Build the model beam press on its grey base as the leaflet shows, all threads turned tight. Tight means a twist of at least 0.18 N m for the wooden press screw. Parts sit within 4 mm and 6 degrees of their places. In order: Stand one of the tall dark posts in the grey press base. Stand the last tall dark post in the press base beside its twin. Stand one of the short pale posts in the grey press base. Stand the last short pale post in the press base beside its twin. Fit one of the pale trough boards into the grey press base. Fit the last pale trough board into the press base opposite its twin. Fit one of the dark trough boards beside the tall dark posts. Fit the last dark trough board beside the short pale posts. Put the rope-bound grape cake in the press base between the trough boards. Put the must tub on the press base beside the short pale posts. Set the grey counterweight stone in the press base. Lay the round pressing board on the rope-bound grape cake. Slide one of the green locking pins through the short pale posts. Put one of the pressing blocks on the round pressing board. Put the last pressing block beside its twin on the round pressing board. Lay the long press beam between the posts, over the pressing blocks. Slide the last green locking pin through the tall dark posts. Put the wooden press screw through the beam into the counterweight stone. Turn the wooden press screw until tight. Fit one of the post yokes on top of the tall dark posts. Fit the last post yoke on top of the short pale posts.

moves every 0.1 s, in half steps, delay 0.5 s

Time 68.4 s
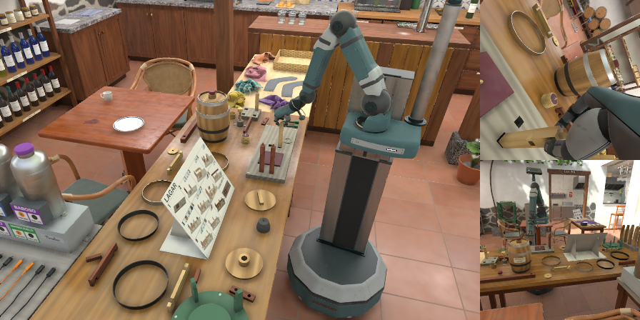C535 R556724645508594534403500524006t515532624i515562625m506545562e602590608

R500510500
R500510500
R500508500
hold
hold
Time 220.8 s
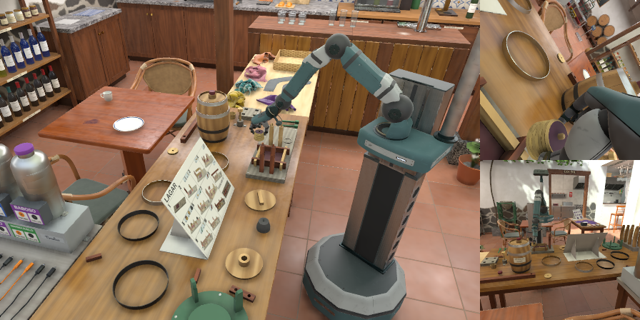C535 R529731633504597525401500517029t515515624i515574625m506545563e600605594

hold
hold
R500498500500500500500
R500500500
R500508500
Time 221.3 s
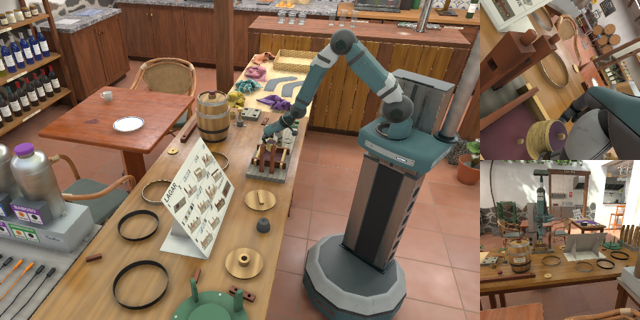C535 R542737617503597525401501510029t515515624i515574625m506545563e599604590

R500518500
R500524500
R500522500
R500514500501502502500
R500506500
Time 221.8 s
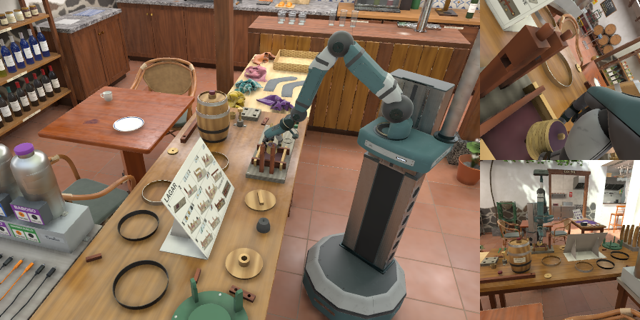C535 R542738617503597525401501510029t515515624i515574625m506545563e599604591

R500502500500500500500
R500500500
hold
R500502500
R500506500
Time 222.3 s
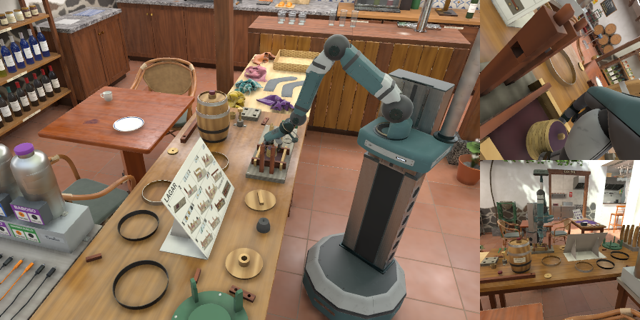C535 R542743617503597525401500511029t515515624i515574625m506545563e596608592

R500510500
R500510500
R500510500
R500510500
R500510500
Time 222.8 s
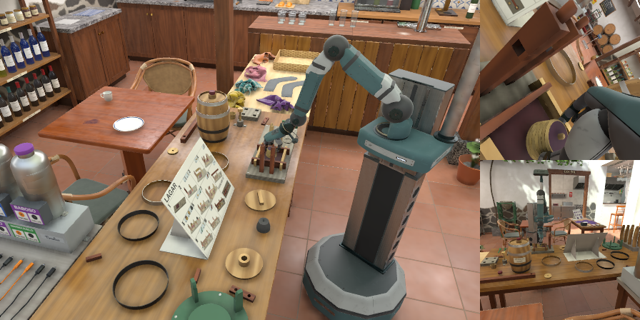C535 R542744617503597525401500511029t515515624i515574625m506545563e595609592

hold
hold
Rt501518497i502483496
Rt500508499i501492499
Rt500499500i500501500
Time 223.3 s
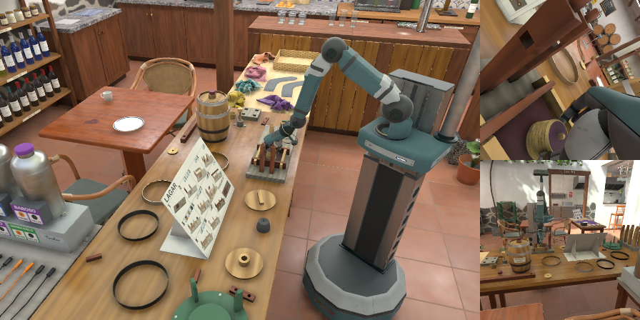C535 R542747617503597525401500511029t515515624i515574625m506545563e594611593

Rt500497500i500503500
Rt500496500i500504500
Rt500491500i500510500m500499504
Rt500494500m500500506
Rt500497500m500500506
Ri500501500m500500506
R500488500t500501500m500499505
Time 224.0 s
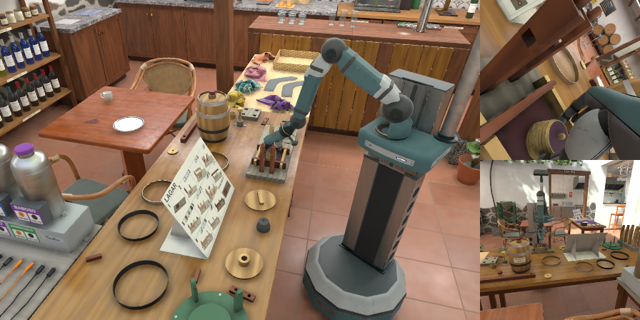C535 R542747617503597525401500511034t515512624i515577625m506545563e594611593

R500472500
R500456500m500500502
R500448500
R502460499
hold
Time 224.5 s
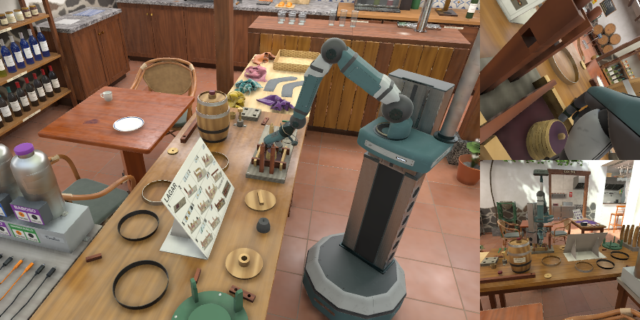C535 R542746617503597525401500511043t515507624i515586625m506544572e594610593

hold
hold
R483480511496506502500
R468460522491514504500
R457444531487520505500
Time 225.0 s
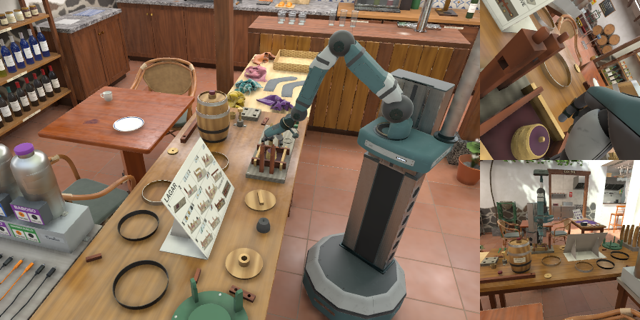C535 R542736617503597525401500511042t515508624i515586625m506544574e600603590

R449434539486522508500
R446430542486524508500
R446430542486524508500
R448432541486524508500
R450434540486522508500
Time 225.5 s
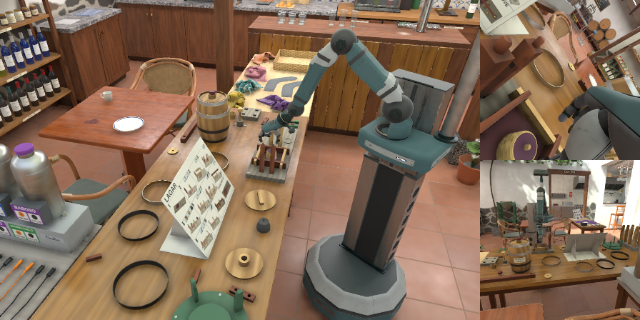C535 R536729621503598519402499520042t515508624i515586625m506544574e602600590

R458444535490518506500
R470460528492514506500
R483478516
hold
R501500502500500500500
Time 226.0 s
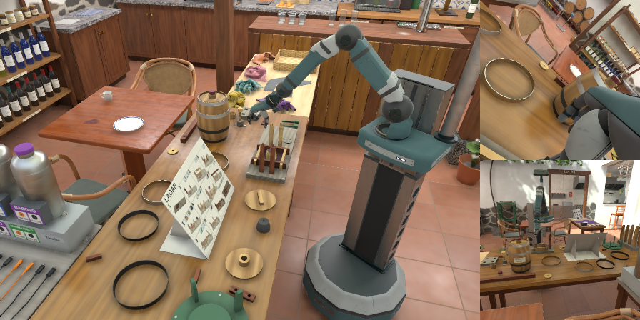C535 R521710632498600505409496542042t515508624i515586625m506544574e606597591

hold
B500500501
B500500506
B500500516
B500500528
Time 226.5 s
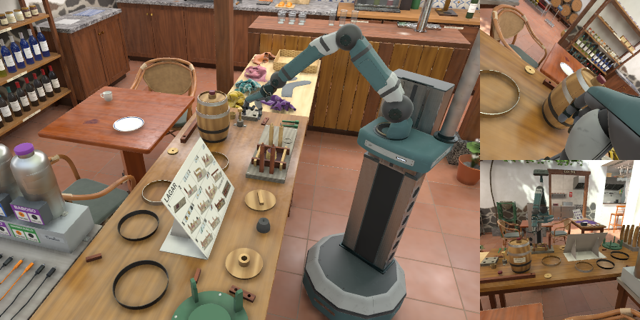C535 R517705635496600502412496548042t515508624i515586625m506544574e606598591

R499498496 B500500540
B500500549
B500500558
R502500499 B500500565
B500500571
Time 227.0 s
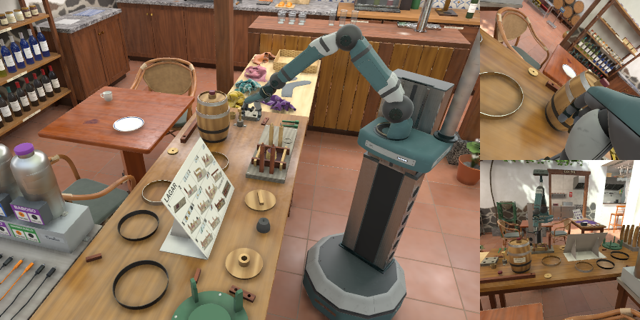C535 R514705628496600502410496544042t515508624i515586625m506544574e605598589

R500500498 B500500574
B500500576
B500500577
B500500576
B500500573
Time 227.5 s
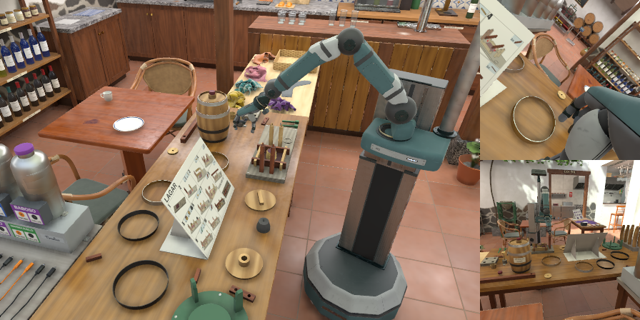C535 R506705591496600501403496522042t515508624i515586625m506544574e603598573

B500500569
B500500562
B500500553
R500500500 B500500544
R499500502 B500500535
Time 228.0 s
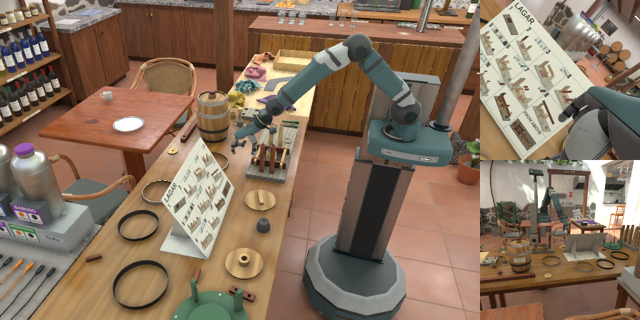C535 R507705544496600499400496493042t515508624i515586625m506544574e606598555

B500500524
B500500511
R499500502 B497500502
B489500499
B478500499
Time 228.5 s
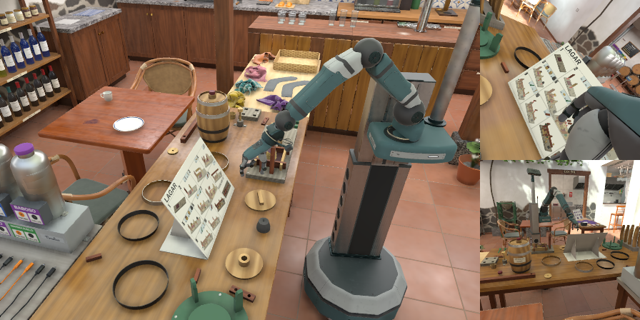C535 R516705514496600499403496474042t515508624i515586625m506544574e611598543

B468500500
B459500500
B451500500
B444500500
B439500500
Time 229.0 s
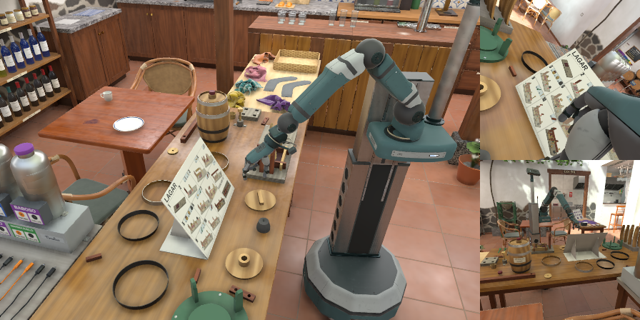C535 R517705515496600499404496473042t515508624i515586625m506544574e611598547

B435500499
B433500499
B433500499
B435500500
B439500500
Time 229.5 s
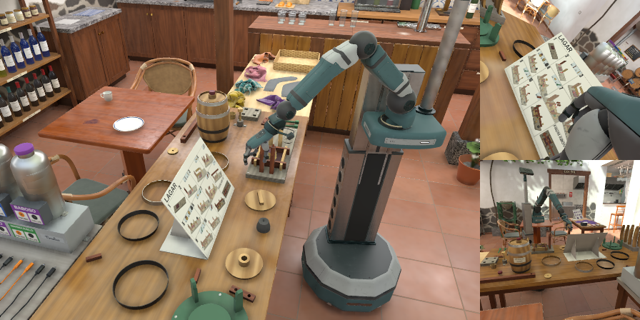C535 R518705543496600499404496473042t515508624i515586625m506544574e613598574

B444500499
B451500499
B458500500
B468500500
B477500500
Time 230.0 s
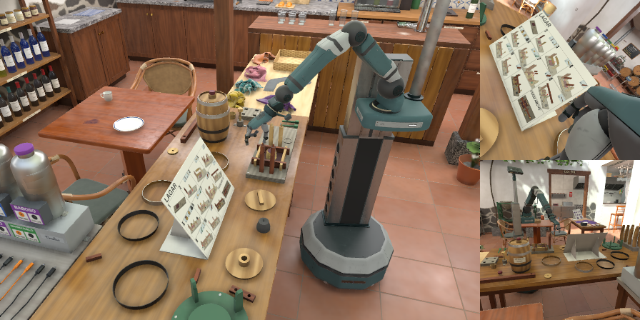C535 R520705580496600499404496473042t515508624i515586625m506544574e614598610

B488500500
B497500497
B501500489
B501500476
B500500464
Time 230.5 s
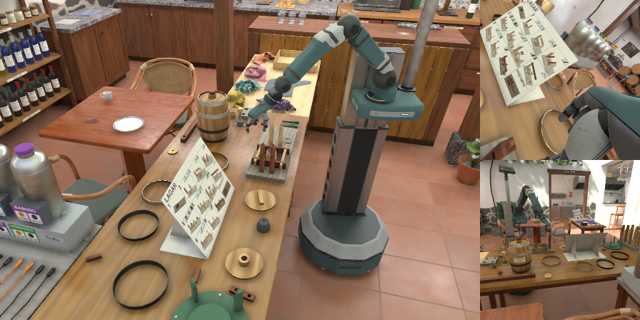C535 R521705601496600498404496473042t515508624i515586625m506544574e615598631

R501500504 B500500453
R499500502 B500500444
B500500437
B500500431
B500500426
